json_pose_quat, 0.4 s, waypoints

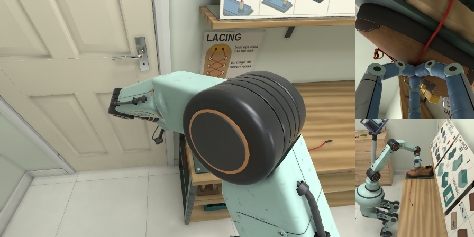R 452 104 898, 4 -88 -47, 100 2 6, 0, tips 0 -7 134, 7 4 134, -8 4 134. Base. Head -5 46. Camera 91 204 1305, 70 -6 -72, -8 -100 0
{"arm": {"position": [0.452, 0.104, 0.898], "rotation": [0.387, 0.612, 0.599, -0.342], "gripper": 0.000, "thumb": [0.000, -0.007, 0.134], "index": [0.007, 0.004, 0.134], "middle": [-0.008, 0.004, 0.134]}, "base": [0.000, 0.000, 0.000], "head": [-0.082, 0.799]}

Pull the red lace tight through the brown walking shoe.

{"arm": {"position": [0.451, 0.113, 0.907], "thumb": [0.000, 0.000, 0.129], "index": [-0.001, 0.000, 0.128], "middle": [0.001, 0.000, 0.128]}, "head": [-0.085, 0.799]}
